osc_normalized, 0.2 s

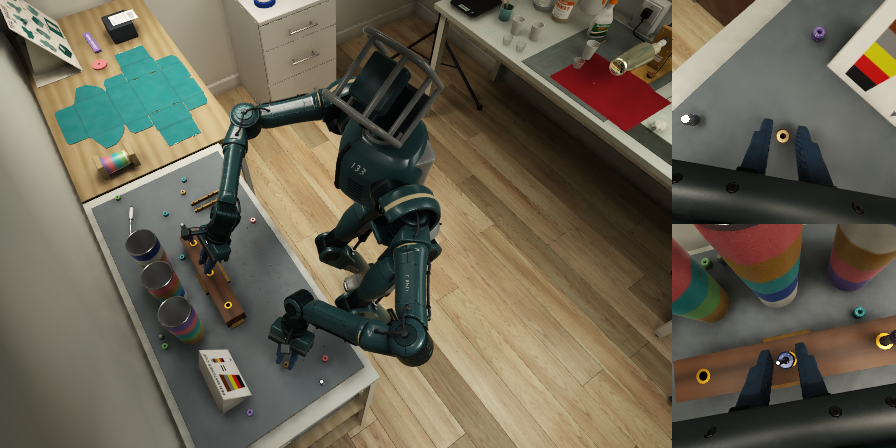R 587 53 109, 49 13 -86, 26 -96 0, 26. L 438 386 58, 36 35 -87, 70 -71 0, 26. Base. Camera 408 753 1287, -17 -51 -84, -95 32 -1

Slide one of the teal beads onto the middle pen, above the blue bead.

[-0.025, -0.008, 0.011, 0.000, 0.000, 0.000, 0.53, 0.000, 0.000, 0.000, 0.000, 0.000, 0.000, 0.53, 0.000, 0.000, 0.000]
